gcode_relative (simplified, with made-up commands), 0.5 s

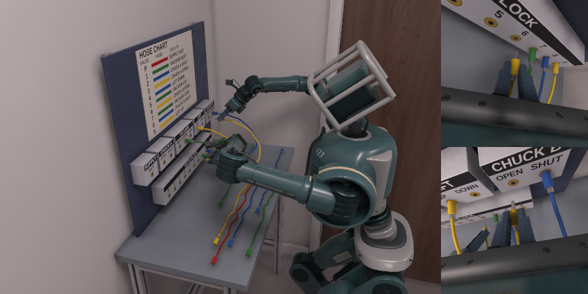R 566 -281 1049, 69 7 -72, 0 -100 -9, 13. L 570 -144 912, 68 -39 -62, -1 -85 52, 13. Base. Camera 69 1068 1618, 32 -84 -44, -94 -33 -5

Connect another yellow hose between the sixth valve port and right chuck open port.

T1 G91 G1 X14.6 Y-5.5 Z2.1 A0.0 B0.3 C0.0 S0.0
T2 G91 G1 X7.8 Y4.5 Z-1.0 A0.0 B0.0 C0.0 S0.4
